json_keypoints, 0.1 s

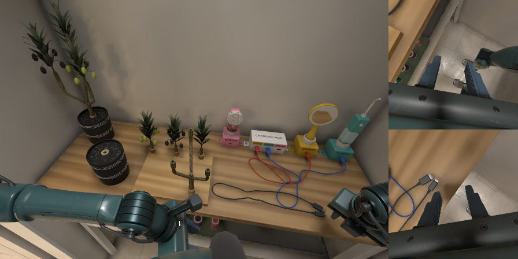R 367 -345 74, 24 -24 -94, -69 -72 0, 42. L 279 33 55, 13 -51 -85, -97 -24 0, 42. Base. Head 8 42. Camera 112 13 580, 73 11 -67, 14 -99 0
{"right": {"points": [337.9, -316.6, 186.6, 388.5, -323.3, 73.7, 345.7, -367.7, 74.0]}, "left": {"points": [263.7, 94.0, 156.5, 248.5, 24.9, 54.7, 309.1, 40.1, 54.5]}, "base": [0.0, 0.0, 0.000], "head": [0.143, 0.735]}

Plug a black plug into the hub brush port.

{"right": {"points": [366.9, -311.7, 187.5, 412.8, -329.7, 73.8, 359.7, -361.1, 74.1]}, "left": {"points": [255.9, 112.0, 156.3, 241.1, 41.1, 55.6, 301.6, 56.5, 55.3]}, "base": [0.0, -0.1, 0.000]}
